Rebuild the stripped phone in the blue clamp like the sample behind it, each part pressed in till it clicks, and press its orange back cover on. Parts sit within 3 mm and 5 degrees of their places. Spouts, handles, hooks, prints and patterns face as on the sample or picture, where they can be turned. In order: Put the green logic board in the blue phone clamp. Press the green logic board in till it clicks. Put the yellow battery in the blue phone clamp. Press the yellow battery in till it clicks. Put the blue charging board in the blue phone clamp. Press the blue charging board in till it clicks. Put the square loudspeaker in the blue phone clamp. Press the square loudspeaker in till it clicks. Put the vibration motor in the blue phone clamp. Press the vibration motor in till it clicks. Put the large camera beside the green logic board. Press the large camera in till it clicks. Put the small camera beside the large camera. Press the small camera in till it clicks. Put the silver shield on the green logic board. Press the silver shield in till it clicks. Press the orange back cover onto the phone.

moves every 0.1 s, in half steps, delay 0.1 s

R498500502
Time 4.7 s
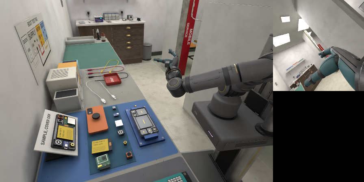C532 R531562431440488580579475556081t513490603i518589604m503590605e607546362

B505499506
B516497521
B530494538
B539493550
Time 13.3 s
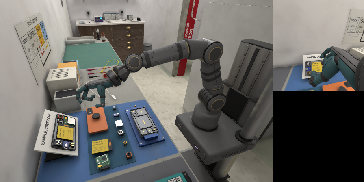C532 R458584348482577439402486511031t513509591i513570592m505537563e567548399

R524604421570450491500e460532431
R529590430568454494500e472530431
R530576440561458497500e482530432
R530560450555464498500e491528438
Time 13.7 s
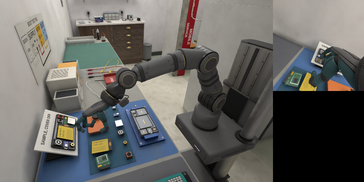C532 R463601337498595469402491480031t513509591i513570592m505537563e562553388

R527546460548468501500e496524445
R523534467542474503500e501520454
R520524475532480503500e502516464
R515516482522486501500e502512474
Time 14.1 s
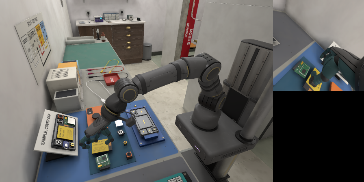C532 R467608332500600494407498463031t513509591i513570592m505537563e561556380

R507508491514492500500
hold
R500500500
hold
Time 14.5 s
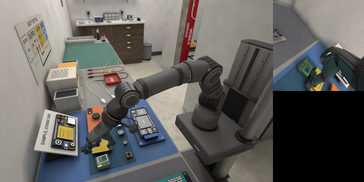C532 R468609330500600500408500460031t513509591i513570592m505537563e561557378

hold
R502510500
R504520499
R507530497
R505536497
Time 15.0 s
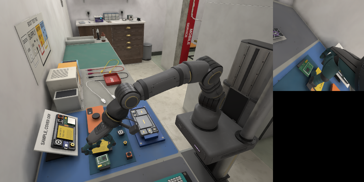C532 R469611330500600500408500460031t513509591i513570592m505537563e562557378

R505538497
R502540498
R502540498
R502540500498498500500
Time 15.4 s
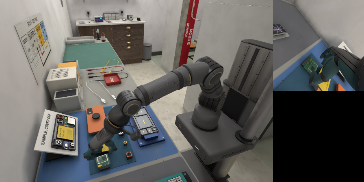C532 R470617329500600500408500460031t513509591i513570592m505537563e562558377

R500532500
R500522502
hold
hold
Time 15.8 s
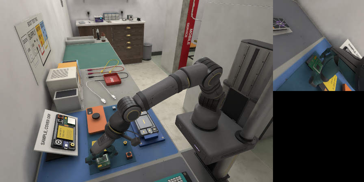C532 R470622329500600500409500459031t513509591i513570592m505537563e561558377

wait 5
R500498500
hold
hold
Rt500504499i500495500
hold
Ri500495500
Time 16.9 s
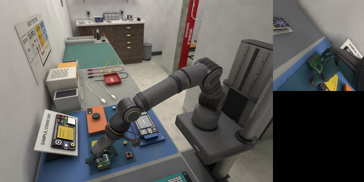C532 R470622329500600500409500459028t513511591i513567592m505537563e561558377

Rt501505500i501495500
Ri501495500
Rt499500500i500499499
Rt499503499i500497498m500500498
